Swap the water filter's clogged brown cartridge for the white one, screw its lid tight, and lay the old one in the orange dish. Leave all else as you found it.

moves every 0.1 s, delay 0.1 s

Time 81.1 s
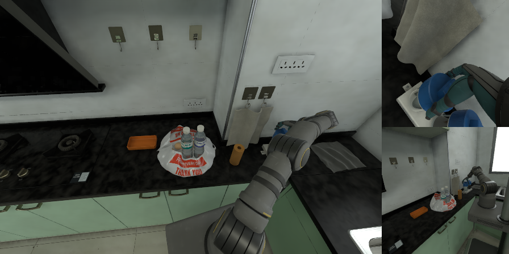C545 R620649382500600500472500596081t513490603i518587605m504589605e567593312 E484544

Rt500505501i499500500m500496500
Rt500500501m500496500
Rm500496500
Rt500502501i500498501m500499500
Rt500514503i500490503m500496501
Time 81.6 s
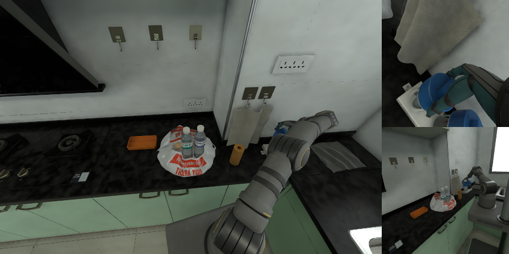C545 R620649382500600500472500596081t513493604i517587605m504584605e567593312 E484544

Rt501527503i500482503m500492500
Rt501533502i499479503m500489500
Rm500488500
Rt501532501i499480502m500487500
Rm500487499
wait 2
R499501501500508500500
R499501502500516500500
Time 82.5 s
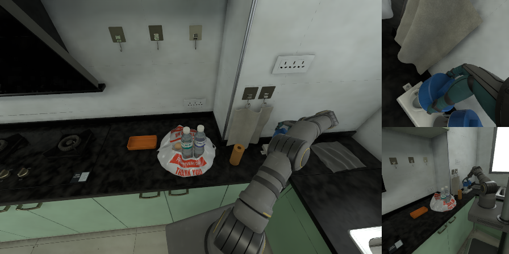C545 R620649382500600500472500596074t513496605i518583606m503583605e567592313 E484544

R499501502500524500500
R500501502500527500500
R500501501500528500500
R500501501500528500500t499532501m501487500
R500501501500528500500
